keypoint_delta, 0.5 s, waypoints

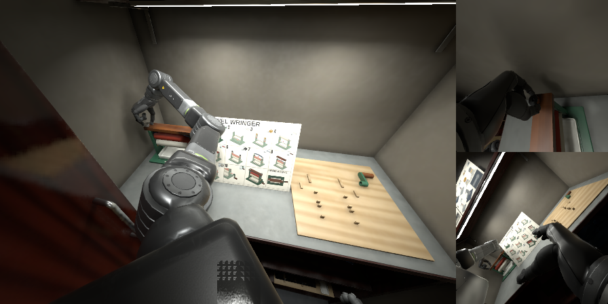R 197 408 -11, -68 -6 73, 73 -3 68, 96, tips 15 -12 123, 21 106 124, 4 106 125, -13 107 122, -28 104 102. L -389 377 639, -8 100 2, 97 7 25, 12, tips 16 -28 124, 15 -65 126, 7 -44 69, -10 -40 61, -21 -39 55. Base. Head 63 41. Camera 590, 0 66 75, 100 0 0

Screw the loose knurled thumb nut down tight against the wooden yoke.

R499500500501500500501500500 L500501499484499477516500520t499487496i502515495m500500494r500499496l500499497 B500500500
